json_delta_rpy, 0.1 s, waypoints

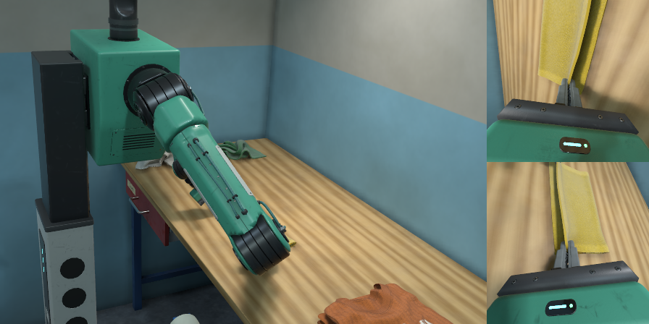R 432 -145 829, 35 70 -62, 87 1 50, 3. L 433 126 831, 63 -14 -76, -77 1 -64, 3. Base. Camera -349 -1418 1696, 45 81 -37, 89 -46 6

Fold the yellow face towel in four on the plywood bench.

{"right": {"position": {"x": -0.5, "y": -0.8, "z": 0.6}, "rotation": {"roll": 0.0, "pitch": 0.3, "yaw": 0.0}, "grip": 0.04}, "left": {"position": {"x": -0.2, "y": 1.0, "z": 0.6}, "rotation": {"roll": 0.0, "pitch": 0.2, "yaw": 0.0}}, "base": {"forward": -0.1, "left": 0.1, "turn_left": 0.1}}
